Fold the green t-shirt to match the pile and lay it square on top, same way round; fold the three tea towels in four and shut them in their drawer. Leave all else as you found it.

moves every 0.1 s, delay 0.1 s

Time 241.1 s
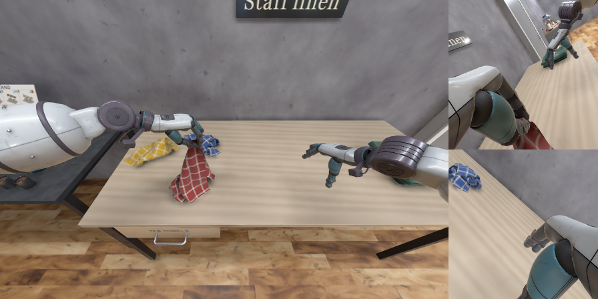C543 R595618351498599514474486595119t522486652i530629654m506630655e672547227 L473586357539590518417543463000t522445651i528429655m506434653e340551270 E500543

L507458498504496492500
L507457499504496492500
L508457500504495492500
L509457499504495492500
L509457499505495492500e498488498
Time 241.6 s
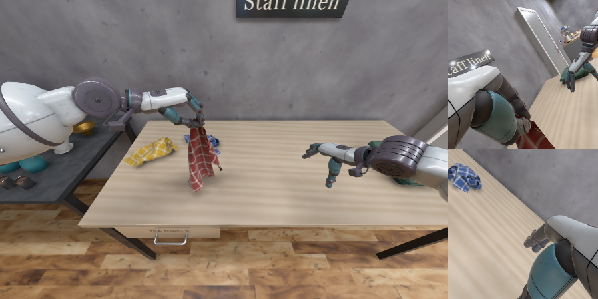C543 R595618350498599514474486595119t522486652i530629654m506630655e672547227 L478563356549582528428557460000t522445651i528429655m506434654e339546268 E500543

L508458499505496492500e499488499
L508458499505496492500
L508458500505496492500
L508457499505496492500
L508457499505496492500
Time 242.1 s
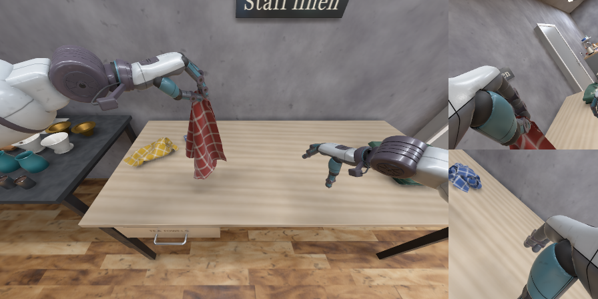C543 R595618350498599514474486595119t522486652i530629654m506630655e672547227 L483539356558572539440569460000t522445651i528430655m506434654e339542269 E500543

L508458499506496493500
L508458499506497493500
L509457499505497492500e507499512
L509457500505496492500
L509457499505496493500
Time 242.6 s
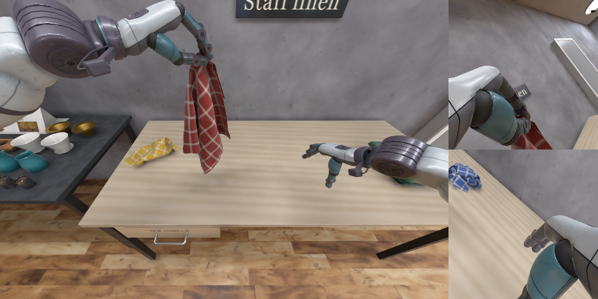C543 R595618351498599514474486595119t522486652i530629654m506630655e672547227 L487515356564560549452580464000t522446651i528430655m506434653e342541275 E500543

L508458500505496494500
L508458500505496495500
L508462499504497496500
L507467499504497496500e510494515
L505475500503498497500e509495512
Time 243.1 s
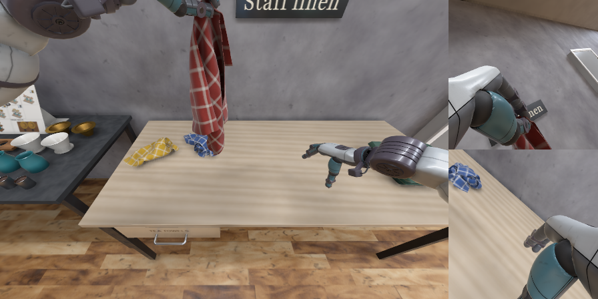C543 R595619350498599514474486595119t522486652i530629654m506630655e671547227 L492493356566550557462587468000t522446651i528430655m506434653e349540285 E500543

L503483500502498498500e506499509
L501490500e503500505
L500497500e501502502
Le500501500
hold
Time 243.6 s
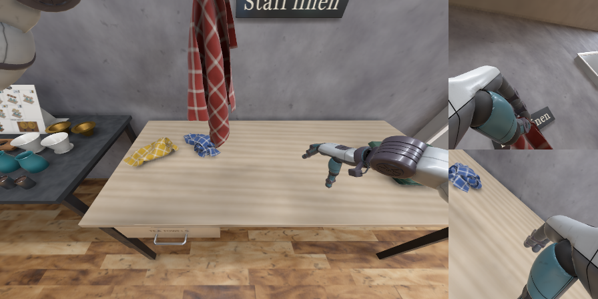C543 R595618350498599514474486595119t522486652i530629654m506630655e672547227 L493487356565547559465588469000t522446651i529430655m506434653e350539287 E500543

hold
hold
hold
hold
hold
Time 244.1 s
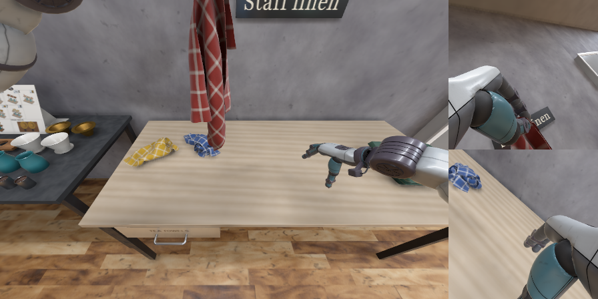C543 R595619351498599514474486595119t522486652i530629654m506630655e672547227 L493487356565547559465588469000t522446651i528430655m506434653e350539287 E500543

hold
hold
hold
hold
hold
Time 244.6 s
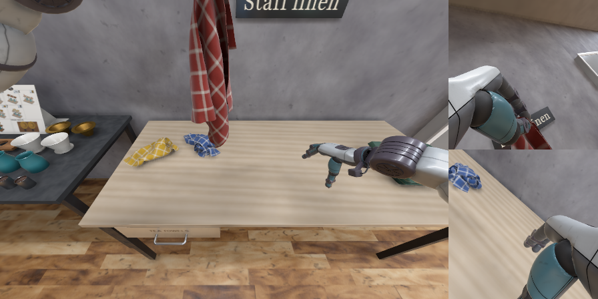C543 R595619351498599514474486595119t522486652i530629654m506630655e672547227 L493487356565547559465588469000t522446651i529430655m506434653e350539287 E500543

hold
hold
hold
hold
hold
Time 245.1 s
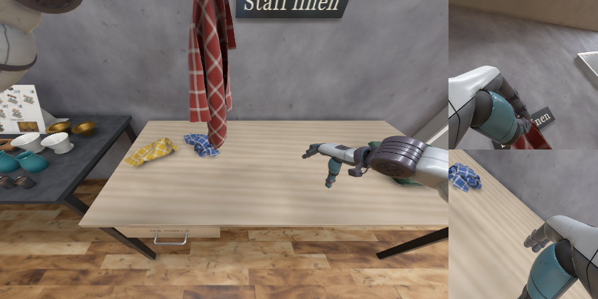C543 R595619351498599514474486595119t522486652i530629654m506630655e672547227 L493487356565547559465588469000t522446651i528430655m506434653e350539287 E500543

hold
hold
hold
hold
hold
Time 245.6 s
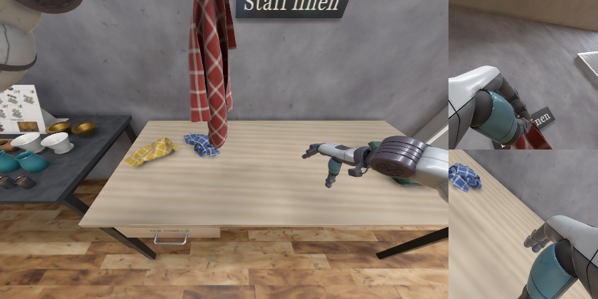C543 R595619351498599514474486595119t522486652i530629654m506630655e672547227 L493487356565547559465588469000t522446651i529430655m506434653e350539287 E500543

hold
hold
hold
hold
hold
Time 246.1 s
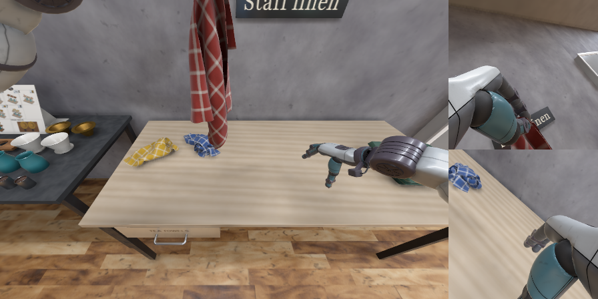C543 R595619351498599514474486595119t522486652i530629654m506630655e672547227 L493487356565547559465588469000t522446651i528430655m506434653e350539287 E500543

hold
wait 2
E500490
E500466
E500439
E500424
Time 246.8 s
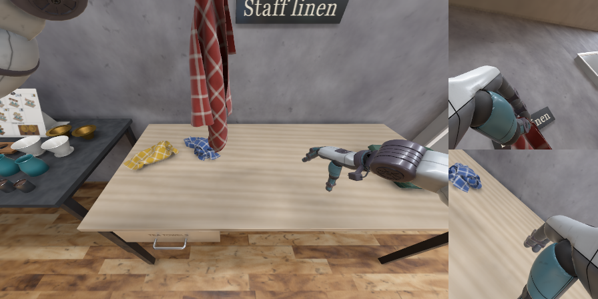C538 R595620350498599514474486595119t522486652i530629654m506630655e672549226 L493489355565547559465588469000t522446651i529430655m506434653e350541286 E500539

E500432
hold
hold
hold
hold
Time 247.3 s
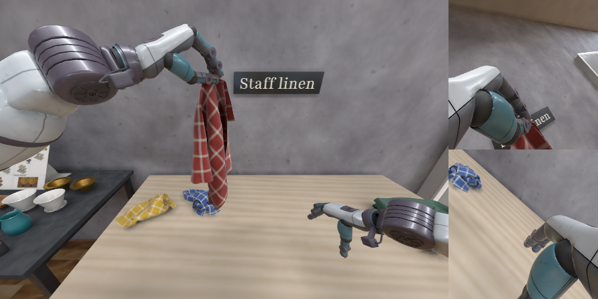C523 R595626348498599514474486595119t522486652i530629654m506630655e671555224 L493495353565547559465588469000t522446651i529430655m506434653e350547285 E500523

hold
hold
hold
hold
hold
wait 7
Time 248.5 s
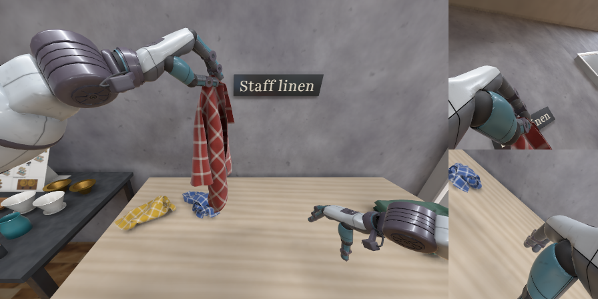C523 R595626348498599514474486595119t522486652i530629654m506630655e671555224 L493495353565547559465588469000t522446651i529430655m506434653e350547285 E500523

hold
hold
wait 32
R499499500t500503501i500499500
R497495498502498499500t500509502i500496501m499496500
R494490497505496498500t500512501i500493500m499493500
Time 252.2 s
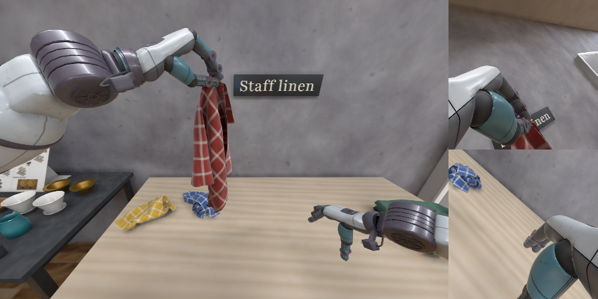C523 R595625348498599515473485595116t522490653i530624655m506629655e671555224 L493495353565547559465588469000t522446651i528430655m506434653e350547285 E500523

R490484495507494497500t500513500i500494499m500490500
R487479493509492497500t500511500i500494499m500490500
R485476493511491496500t499510500i500493499m500490500
R484475493511490495500t500510500i500491500m500489500
R484475493511489495500t500511500i500490500m500489500
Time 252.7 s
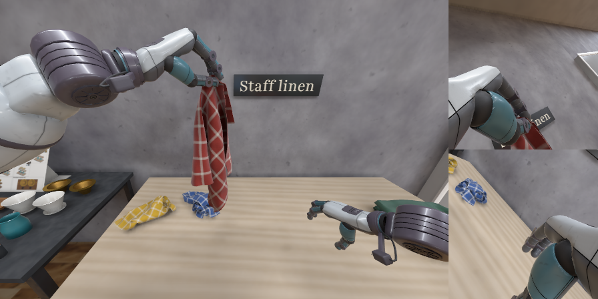C523 R588614345502595532458472586083t521509653i529612655m506613655e672548220 L493495353566547559465588469000t522446651i529430655m506434653e350547285 E500523

R485475493512489496500t500511500i500490500m500489500
R484475493512490496500t500510500i500490500m500489500
R484475493511490496500t500508500i500490500m500489500
R484475494511490496500t500508500i500489500m500489500
R485476494512490496500t500507500i500490500m500494500
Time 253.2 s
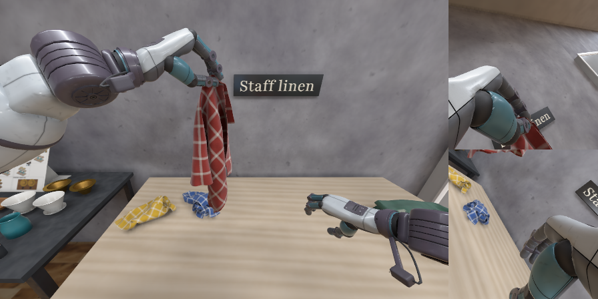C523 R579600342502585552440460569051t521523653i529595655m506595655e672541214 L493495353566547559465588469000t522446651i529430655m506434653e350547285 E500523

R484476494512489496500t500507499i500494499m500497499
R485476495511489496500t500498500i501499500m500499500
R485475496511490496500t500499500i501499500m500496500
R485476496512490495500t501507499i500495500m500497500
R485476496512490495500t502523495i499485497m500493498
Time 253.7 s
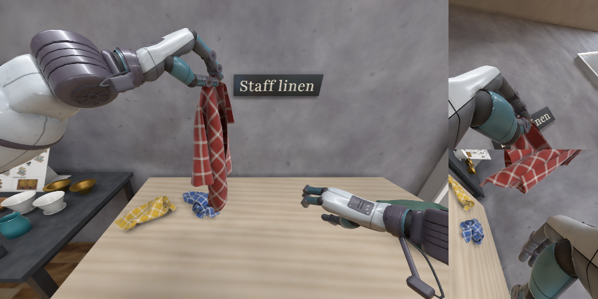C523 R571586340498572569424453546040t522528653i530588654m506589654e672537211 L493495353566547559465588469000t522446651i529430655m506434653e350547285 E500523

R485476496511490496500t500499500i499500500m500499500
R485476497511489496500t499492502i500505501
R485477497512489496500
R485476497512489496500
R486476496512490496500
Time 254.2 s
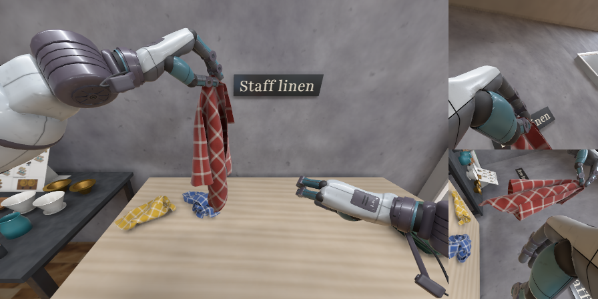C523 R562572338488556582414453520039t521528654i530588655m506588654e672536210 L493495353565547559465588469000t522446651i529430655m506434653e350547285 E500523

R486476496512490496500
R485477495512490495500
R485477496511490495500
R485476496511489496500 L500500500
R485476497512489496500
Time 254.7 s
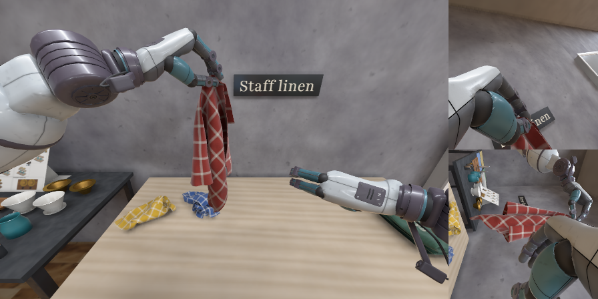C523 R554559336476539589409460494039t521528654i530588655m506588654e672537211 L493495353565547559465588469000t522446651i529430655m506434653e350547285 E500523

R486476499512490496500
R485477500512490495500
R484478501511490495500
R486481501509491497500
R488483502508492498500e501524518
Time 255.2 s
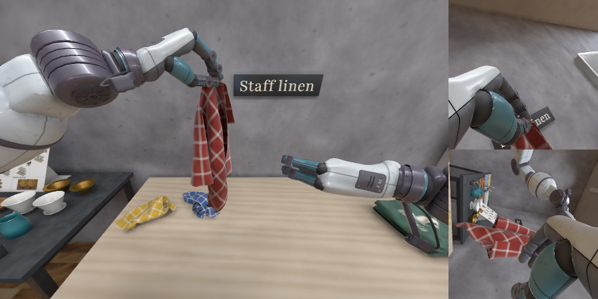C523 R546546335463523590409471470039t521528654i530588655m506588654e672539217 L493495353565547559465588469000t522446651i529430655m506434653e350547285 E500523

R489485502508493498500
R489485503508493497500
R487482505509492496500e494552534
R484479508510492496500e490550542
R480479511510492497500
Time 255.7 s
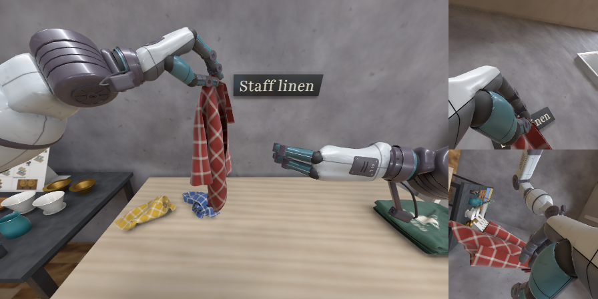C523 R538536337452512587413483454039t521528654i530588655m506588654e669563233 L493495353565547559465588469000t522446651i529430655m506434653e350547285 E500523

R477479514509492497500
R473478517508493497500
R471479520507494497500
R472481521506494497500
R475483519506495498500
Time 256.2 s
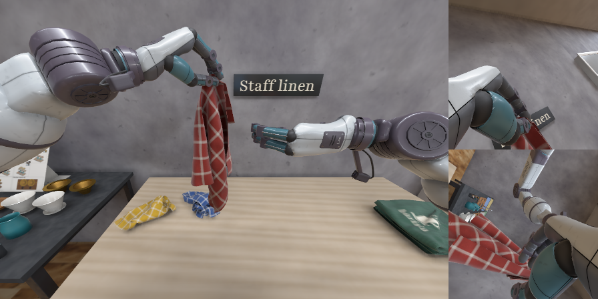C523 R524525346441503581419496441039t521528654i530588655m506588654e658575262 L493495353565547559465588469000t522446651i529430655m506434653e350547285 E500523

R481487514504497499500
R488492509503498499500
R495496503
hold
hold
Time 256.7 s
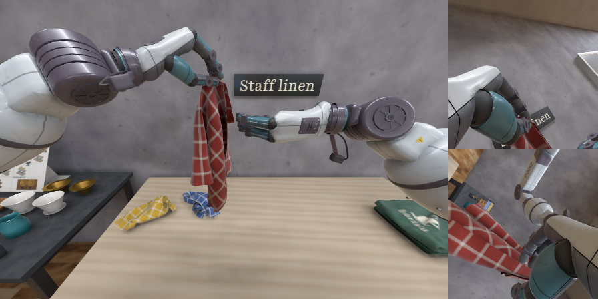C523 R518521351438500579421500438039t521528654i530588655m506588654e652576273 L493495353565547559465588469000t522446651i529430655m506434653e350547285 E500523

hold
R500500501
hold
hold
hold
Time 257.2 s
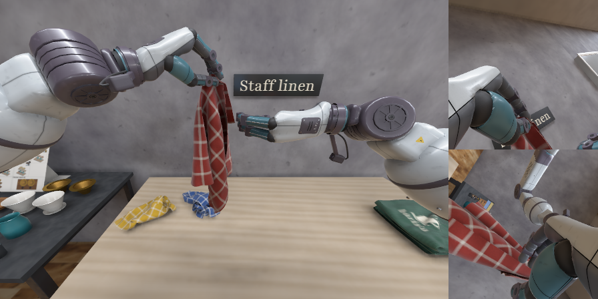C523 R518521351438500579421500438039t521528654i530588655m506588654e652576273 L493495353565547559465588469000t522446651i529430655m506434653e350547285 E500523

hold
hold
hold
hold
hold
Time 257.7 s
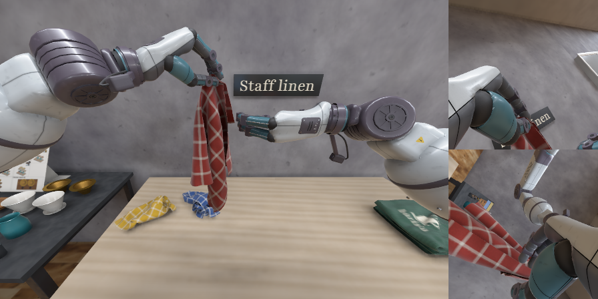C523 R518521351438500579421500438039t521528654i530588655m506588654e652576273 L493495353565547559465588469000t522446651i529430655m506434653e350547285 E500523

hold
hold
hold
hold
hold
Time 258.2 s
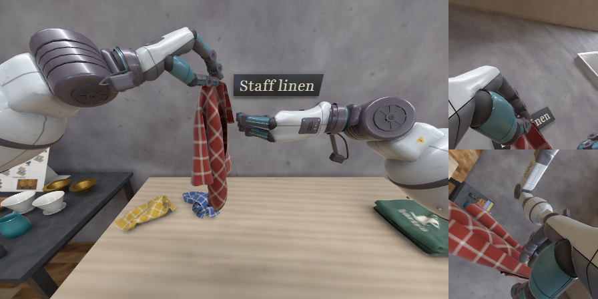C523 R518521351438500579421500438039t521528654i530588655m506588654e652576273 L493495353565547559465588469000t522446651i529430655m506434653e350547285 E500523

hold
hold
hold
hold
hold
R498500503500499500500
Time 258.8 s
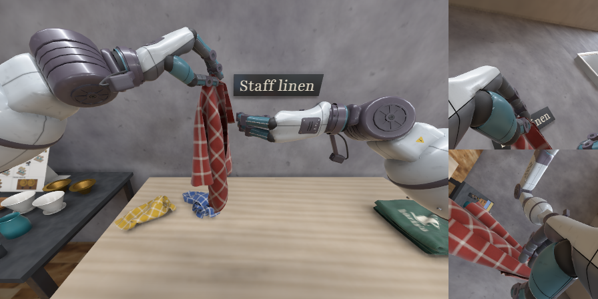C523 R518521351438500579421500438039t521528654i530588655m506588654e652576273 L493495353565547559465588469000t522446651i529430655m506434653e350547285 E500523

R496500506
R493500510500498500500
R491500512500498500500
R490500514500497500500
R490499515500497500500
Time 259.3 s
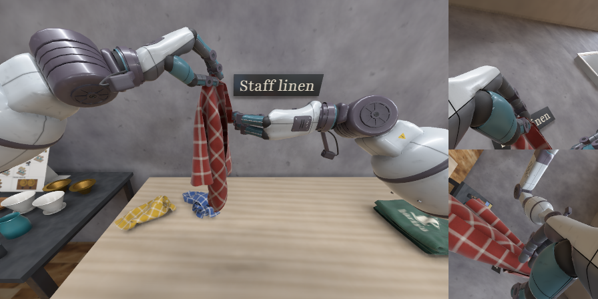C523 R514520356435500576424500435039t521528654i530588655m506588654e647578280 L493495353565547559465588469000t522446651i529430655m506434653e350547285 E500523

R490500516500497500500
R490500515500497500500
R491500513500497500500
R492499511
R494499509500499500500
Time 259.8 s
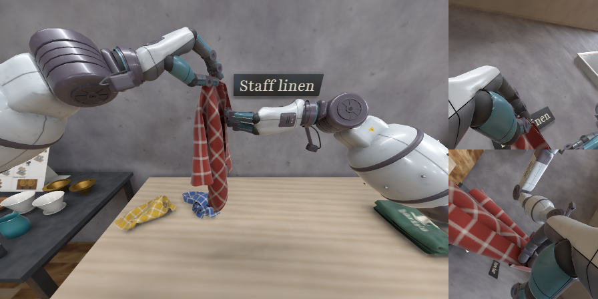C523 R509520363431500573427500431039t521528654i530588655m506588654e639581288 L493495353565547559465588469000t522446651i529430655m506434653e350547285 E500523

R496499506500499500500
R498500503
hold
hold
hold
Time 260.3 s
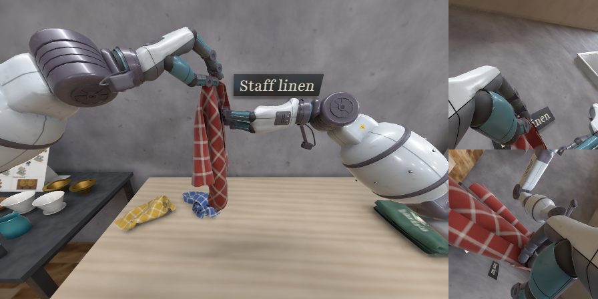C523 R508520365430500572428500430039t521528654i530588655m506588654e638581290 L493495353565547559465588469000t522446651i529430655m506434653e350547285 E500523

hold
hold
hold
hold
hold
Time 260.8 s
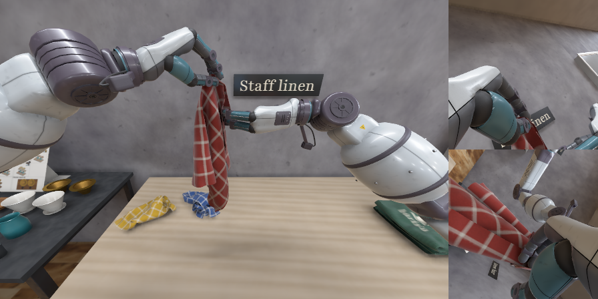C523 R508520365431500572428500431039t521528654i530588655m506588654e638581290 L493495353565547559465588469000t522446651i529430655m506434653e350547285 E500523

hold
hold
hold
hold
hold
